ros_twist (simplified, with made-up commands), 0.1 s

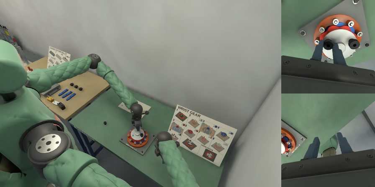R 529 -398 182, 0 0 -100, -33 -94 0, 48. L 616 -81 101, 0 0 -100, -50 -87 0, 25. Base. Camera 122 -678 1159, 50 55 -67, 73 -69 -3

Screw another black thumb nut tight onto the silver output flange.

right_twist: {linear: {x: 0.000, y: 0.000, z: 0.000}, angular: {x: 0.00, y: 0.00, z: 0.00}}
right_gripper: {position: 0.048}
left_twist: {linear: {x: 0.002, y: 0.006, z: -0.001}, angular: {x: -0.07, y: 0.02, z: -1.85}}
left_gripper: {position: 0.035}
cmd_vel: {linear: {x: 0.000, y: 0.000}, angular: {z: 0.00}}
